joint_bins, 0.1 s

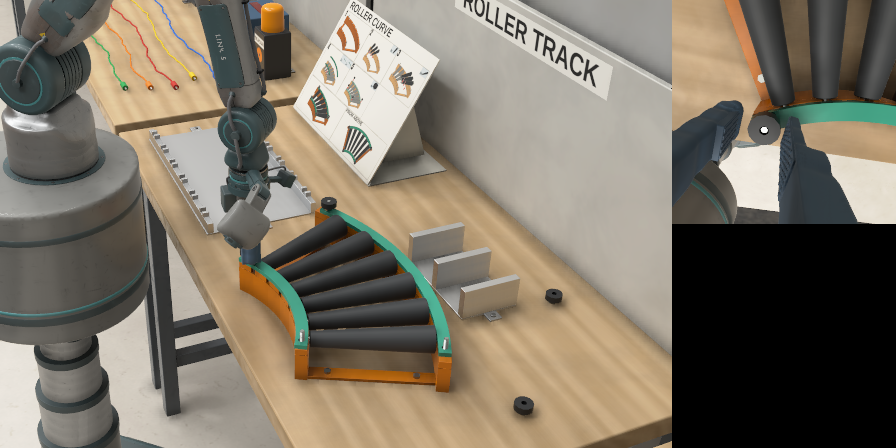R joints 58 32 136 1 12 144, 225 -313 935, 0 0 -100, -39 -92 0, 41. Torso joints 295. Base. Camera -552 -1433 1838, 56 64 -52, 77 -64 3

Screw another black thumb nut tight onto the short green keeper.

125 129 126 123 129 89 115 128 128 128 128
